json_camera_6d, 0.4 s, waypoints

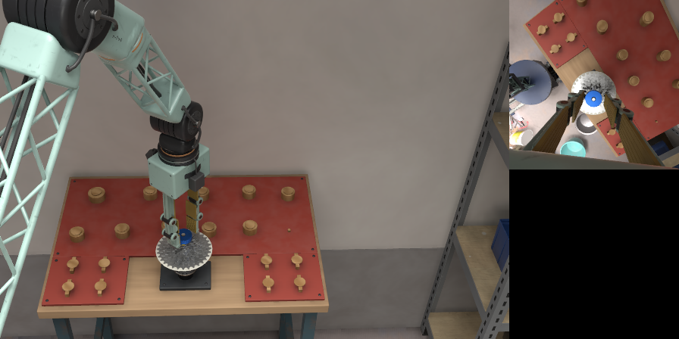R -172 146 1627, -3 76 65, 62 -50 61, 53. Base. Camera 1343, 3 -76 -65
{"arm": {"position": [-0.172, 0.146, 1.627], "rotation": [-0.784, -0.421, 0.456, 0.620, -0.497, 0.607], "gripper": 0.053}, "base": [0.000, 0.000, 0.000]}

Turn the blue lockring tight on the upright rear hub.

{"arm": {"position": [-0.173, 0.146, 1.628], "rotation": [-0.963, -0.195, 0.187, 0.269, -0.621, 0.737], "gripper": 0.030}, "base": [0.000, 0.000, 0.000]}
